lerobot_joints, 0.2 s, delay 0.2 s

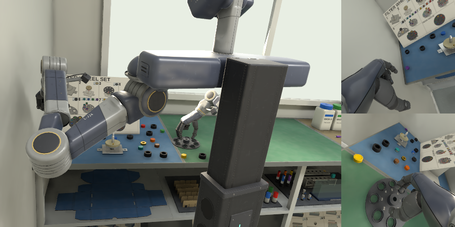R joints 54 43 -59 81 71 -88 -64, 484 -223 35, 0 0 -100, 27 96 0, 46, tips 15 16 124, 24 77 126, 6 77 125, -10 40 66, -21 39 60. L joints 103 70 -66 115 77 -83 5, 372 420 217, 0 0 -100, -100 0 0, 54, tips 15 1 124, 15 -94 125, 6 -43 75, -10 -40 66, -21 -39 59. Torso joints 612. Base. Camera -666 556 613, 82 -48 -32, -47 -88 11
{"right_j1.pos": 54.4, "right_j2.pos": 43.4, "right_j3.pos": -59.2, "right_j4.pos": 81.1, "right_j5.pos": 71.3, "right_j6.pos": -88.3, "right_j7.pos": -64.2, "right_grip.pos": 48, "right_thumb_x.pos": 15.3, "right_thumb_y.pos": 16.0, "right_thumb_z.pos": 124.3, "right_index_x.pos": 23.7, "right_index_y.pos": 77.1, "right_index_z.pos": 125.7, "right_middle_x.pos": 6.0, "right_middle_y.pos": 77.1, "right_middle_z.pos": 125.4, "right_ring_x.pos": -9.7, "right_ring_y.pos": 39.7, "right_ring_z.pos": 65.9, "right_little_x.pos": -21.5, "right_little_y.pos": 39.4, "right_little_z.pos": 59.7, "left_j1.pos": 102.8, "left_j2.pos": 70.3, "left_j3.pos": -65.7, "left_j4.pos": 115.0, "left_j5.pos": 77.2, "left_j6.pos": -82.7, "left_j7.pos": 5.0, "left_grip.pos": 57, "left_thumb_x.pos": 14.9, "left_thumb_y.pos": 0.8, "left_thumb_z.pos": 124.5, "left_index_x.pos": 14.6, "left_index_y.pos": -93.9, "left_index_z.pos": 125.5, "left_middle_x.pos": 6.0, "left_middle_y.pos": -43.3, "left_middle_z.pos": 74.6, "left_ring_x.pos": -9.9, "left_ring_y.pos": -40.0, "left_ring_z.pos": 66.1, "left_little_x.pos": -21.1, "left_little_y.pos": -39.3, "left_little_z.pos": 59.4, "t1.pos": 612.0, "forward.pos": 0.0, "left.pos": 0.0, "turn_left.pos": 0.0}

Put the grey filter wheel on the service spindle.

{"right_j1.pos": 54.4, "right_j2.pos": 42.1, "right_j3.pos": -59.6, "right_j4.pos": 79.6, "right_j5.pos": 70.4, "right_j6.pos": -87.0, "right_j7.pos": -66.1, "right_grip.pos": 32, "right_thumb_x.pos": 15.4, "right_thumb_y.pos": 23.2, "right_thumb_z.pos": 124.3, "right_index_x.pos": 23.7, "right_index_y.pos": 67.0, "right_index_z.pos": 125.7, "right_middle_x.pos": 5.9, "right_middle_y.pos": 68.6, "right_middle_z.pos": 125.4, "right_ring_x.pos": -9.8, "right_ring_y.pos": 39.8, "right_ring_z.pos": 66.5, "right_little_x.pos": -21.4, "right_little_y.pos": 39.5, "right_little_z.pos": 59.4, "left_j1.pos": 102.7, "left_j2.pos": 70.3, "left_j3.pos": -65.7, "left_j4.pos": 115.0, "left_j5.pos": 77.2, "left_j6.pos": -82.7, "left_j7.pos": 5.1, "left_grip.pos": 57, "left_thumb_x.pos": 15.0, "left_thumb_y.pos": 1.4, "left_thumb_z.pos": 124.4, "left_index_x.pos": 14.6, "left_index_y.pos": -94.1, "left_index_z.pos": 125.5, "left_middle_x.pos": 6.0, "left_middle_y.pos": -43.5, "left_middle_z.pos": 74.1, "left_ring_x.pos": -9.9, "left_ring_y.pos": -39.9, "left_ring_z.pos": 66.1, "left_little_x.pos": -20.9, "left_little_y.pos": -39.3, "left_little_z.pos": 59.4, "t1.pos": 612.0, "forward.pos": 0.1, "left.pos": 0.0, "turn_left.pos": 0.0}
